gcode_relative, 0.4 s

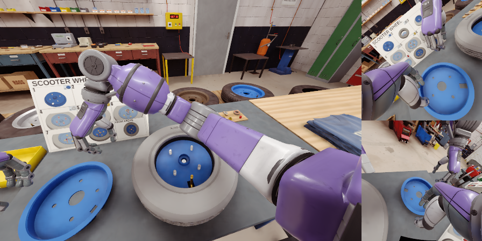R 519 11 144, 4 -14 -99, -27 95 -14, 33, tips 15 23 124, 21 71 125, 4 72 125, -12 71 122. L 477 199 145, -12 5 -99, -89 43 13, 34, tips 15 -23 124, 21 -71 125, 4 -71 125, -13 -72 122. Base. Head -34 38. Camera 182 -47 434, 65 -43 -62, -55 -83 0

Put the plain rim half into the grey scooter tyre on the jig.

T1 G91 G1 X3.0 Y33.8 Z-21.6 A-1.4 B-0.5 C3.8 S34.1
T1 M100 (middle) 0.0 -1.1 0.0
T2 G91 G1 X-15.9 Y27.0 Z-6.0 A1.1 B1.3 C-28.2 S33.9
